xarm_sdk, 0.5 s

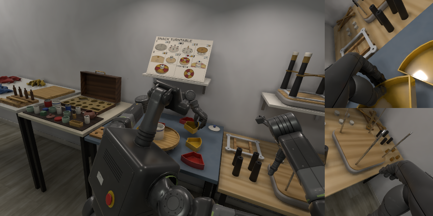R 521 -332 193, 0 0 -100, 92 -39 0, 96, tips 15 -12 123, 21 106 124, 4 106 125, -13 107 122, -28 104 102. L 668 191 83, -1 4 -100, -45 89 4, 0, tips 15 -37 124, 23 -50 125, 6 -50 125, -10 -41 58, -21 -40 52. Base. Camera -152 -439 594, 58 73 -37, 80 -59 8
right.set_servo_cartesian([520.6, -332.5, 193.2, 179.8, -0.1, 66.9])
right.set_gripper_position(850)
right.move_thumb(15.0, -12.0, 123.1)
right.move_index(21.1, 105.6, 124.2)
right.move_middle(4.0, 106.3, 125.3)
right.move_ring(-12.5, 106.7, 121.6)
right.move_little(-28.1, 104.4, 102.2)
left.set_servo_cartesian([668.0, 191.4, 83.1, 177.8, 0.2, -152.9])
left.set_gripper_position(0)
left.move_thumb(14.8, -37.1, 123.6)
left.move_index(23.4, -49.9, 125.3)
left.move_middle(6.4, -49.9, 125.0)
left.move_ring(-9.9, -41.1, 57.8)
left.move_little(-21.4, -40.2, 52.4)
base.move(0.0, 0.0, 0.0)

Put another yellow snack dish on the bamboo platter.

right.set_servo_cartesian([521.4, -335.0, 191.8, 179.9, -0.2, 66.9])
right.move_thumb(14.9, -12.0, 123.1)
left.set_servo_cartesian([668.7, 188.9, 83.4, 177.6, 0.1, -153.0])
left.move_thumb(21.3, -79.4, 97.5)
left.move_index(17.3, -28.2, 112.7)
left.move_middle(3.8, -29.1, 110.5)
left.move_ring(-9.9, -42.0, 56.0)
left.move_little(-21.8, -42.0, 50.5)
base.move(-7.3, 21.1, 0.0)
